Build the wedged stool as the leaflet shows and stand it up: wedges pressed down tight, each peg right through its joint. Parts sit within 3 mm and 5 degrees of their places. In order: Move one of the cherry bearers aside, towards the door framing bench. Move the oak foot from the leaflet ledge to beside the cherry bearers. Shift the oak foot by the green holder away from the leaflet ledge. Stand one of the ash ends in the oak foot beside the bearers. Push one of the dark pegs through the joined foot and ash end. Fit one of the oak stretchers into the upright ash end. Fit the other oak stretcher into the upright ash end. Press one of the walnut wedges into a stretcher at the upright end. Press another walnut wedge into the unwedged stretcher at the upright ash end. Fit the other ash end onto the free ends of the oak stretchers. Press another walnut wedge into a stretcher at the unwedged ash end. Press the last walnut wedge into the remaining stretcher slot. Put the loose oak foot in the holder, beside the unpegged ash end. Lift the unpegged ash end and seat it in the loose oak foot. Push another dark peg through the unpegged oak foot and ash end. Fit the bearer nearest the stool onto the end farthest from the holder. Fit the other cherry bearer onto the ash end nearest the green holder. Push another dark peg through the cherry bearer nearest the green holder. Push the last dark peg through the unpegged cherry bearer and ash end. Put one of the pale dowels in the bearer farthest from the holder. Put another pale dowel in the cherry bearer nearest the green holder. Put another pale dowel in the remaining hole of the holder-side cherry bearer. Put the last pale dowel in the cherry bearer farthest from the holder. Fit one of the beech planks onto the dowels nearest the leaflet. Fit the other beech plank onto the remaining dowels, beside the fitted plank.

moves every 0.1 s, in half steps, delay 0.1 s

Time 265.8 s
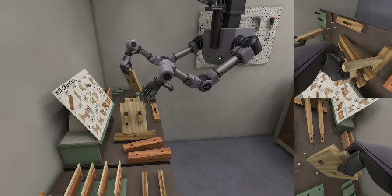C524 R459576574509596526440526424018t515529625i522562626m505562626r488561622l470557609e536563588 L494594466431566470504462407046t515484624i523422625m505423625r486422621l465422609e590580493

R511496462494464508500
R512500463494464508500
R515510460494464510500
R516518456493464512500
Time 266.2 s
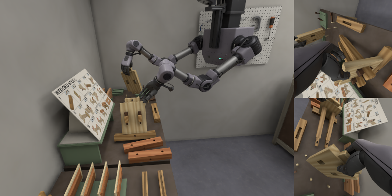C524 R461576565495597522462518409018t515529625i522562626m505562626r488561622l470557609e538566586 L494594466431566470504462407046t515484624i523422625m505423625r486422621l465422609e590580493

R519524453492466509500
R520524454491466511500
R522524455490466512500
R523526454490466512500
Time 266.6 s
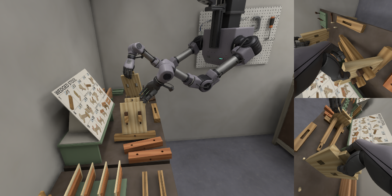C524 R465582555481597512487510401018t515529625i522562626m505562626r488561622l470557609e542573585 L494594466431566470504462407046t515484624i523422625m505423625r486422621l465422609e589580493

R524526452491468511500
R524528450491470511500
R519538446492478509500
R513546443495488506500
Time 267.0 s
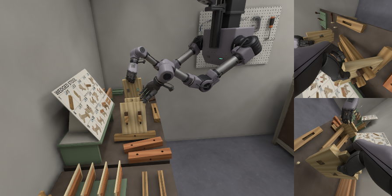C524 R470589544471596500509503400018t515529625i522562626m505562626r488561622l470557609e548579581 L494594466431566470504462407046t515484624i523422625m505423625r486422621l465422609e590580493

R507538454497494503500
R502524470
R499510486
R501502496
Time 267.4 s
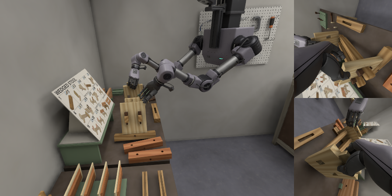C524 R471597535469595497513502401018t515529625i522562626m505562626r488561622l470557609e550581577 L494594466431566470504462407046t515484624i523422625m505423625r486422621l465422609e590580493

hold
R500498500
L498500499
L494504498
